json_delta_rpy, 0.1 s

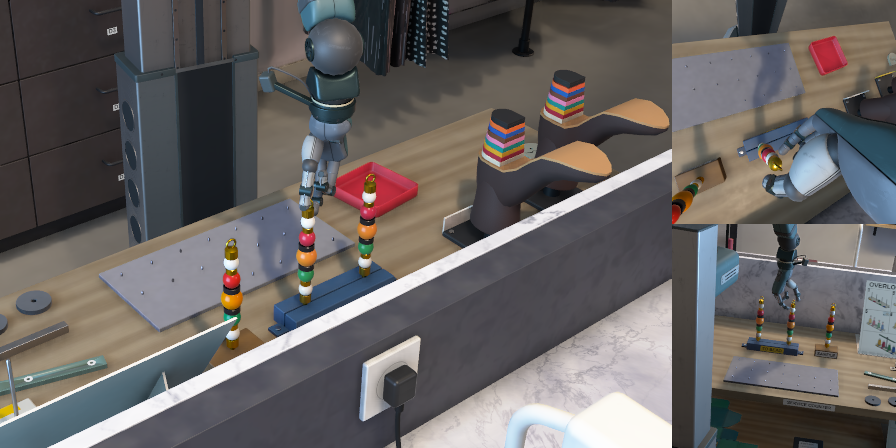R 650 -137 199, 38 -47 -80, -50 62 -60, 20, tips 16 22 124, 15 71 126, 6 44 74. Base. Camera 1838 -828 1048, -72 44 -54, 50 86 4

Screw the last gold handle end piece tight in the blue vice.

{"arm": {"position": {"x": -0.7, "y": -0.4, "z": 0.2}, "rotation": {"roll": -0.1, "pitch": -0.2, "yaw": 7.4}, "grip": 0.13, "thumb": {"thumb_x": -0.4, "thumb_y": 5.4, "thumb_z": 0.5}, "index": {"index_x": 0.0, "index_y": -5.4, "index_z": 0.0}}}
